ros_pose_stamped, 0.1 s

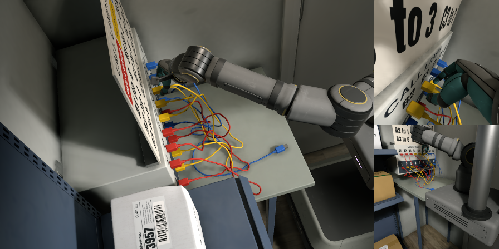R 628 -151 1103, 46 3 -89, 2 -100 -2, 14, tips 10 22 103, 13 58 105, 5 37 55. Base. Camera 565 491 1883, 2 -54 -84, -96 22 -17
pose: {position: {x: 0.6285, y: -0.1513, z: 1.1028}, orientation: {x: -0.972, y: -0.008, z: -0.235, w: 0.011}}
gripper: {position: 0.0135}
thumb: {thumb_x: 0.0099, thumb_y: 0.0215, thumb_z: 0.1032}
index: {index_x: 0.0126, index_y: 0.0584, index_z: 0.1050}
middle: {middle_x: 0.0054, middle_y: 0.0369, middle_z: 0.0554}
base: {forward: 0.0000, left: 0.0000, turn_left: 0.000}

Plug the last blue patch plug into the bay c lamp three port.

pose: {position: {x: 0.6132, y: -0.1513, z: 1.1176}, orientation: {x: -0.972, y: -0.010, z: -0.232, w: 0.010}}
gripper: {position: 0.0149}
thumb: {thumb_x: 0.0124, thumb_y: 0.0202, thumb_z: 0.1043}
index: {index_x: 0.0125, index_y: 0.0586, index_z: 0.1053}
middle: {middle_x: 0.0054, middle_y: 0.0364, middle_z: 0.0607}
